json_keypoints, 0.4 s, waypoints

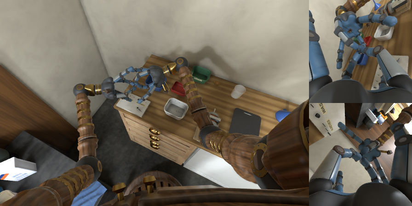R 669 -33 200, -2 93 -37, 0 37 93, 1, tips 0 -10 162, 115 0 177, 0 11 162, -121 0 175. L 668 -14 195, 2 -99 -17, -100 -2 0, 8, tips 0 14 179, 145 0 159, 0 -13 179, -142 0 161. Base. Head -13 58. Camera 104 -16 910, 51 -12 -85, -22 -98 0
{"right": {"points": [671.3, -144.8, 244.5, 669.2, -37.3, 190.3, 669.1, -29.5, 209.9], "thumb": [0.0, -10.1, 162.2], "index": [115.4, 0.0, 176.8], "middle": [0.0, 10.6, 162.3], "ring": [-120.8, 0.0, 175.5]}, "left": {"points": [665.5, 104.7, 214.5, 654.5, -13.9, 194.6, 682.1, -13.2, 194.5], "thumb": [0.0, 13.8, 178.6], "index": [144.7, 0.0, 158.6], "middle": [0.3, -13.4, 178.7], "ring": [-141.8, 0.0, 161.3]}, "base": [0.0, 0.0, 0.000], "head": [-0.222, 1.020]}

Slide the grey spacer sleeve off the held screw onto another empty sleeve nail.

{"right": {"points": [671.4, -144.9, 244.4, 669.3, -37.1, 190.8, 669.2, -29.7, 209.4], "thumb": [0.0, -6.7, 160.2], "index": [115.3, 0.0, 176.8], "middle": [0.0, 4.6, 158.3], "ring": [-120.5, 0.0, 175.6]}, "left": {"points": [665.8, 104.8, 214.6, 658.5, -13.8, 194.6, 678.5, -13.3, 194.6], "thumb": [0.0, 1.1, 170.8], "index": [130.6, 0.0, 168.9], "middle": [0.3, 5.2, 167.1], "ring": [-131.2, 0.0, 169.4]}, "head": [-0.221, 1.020]}
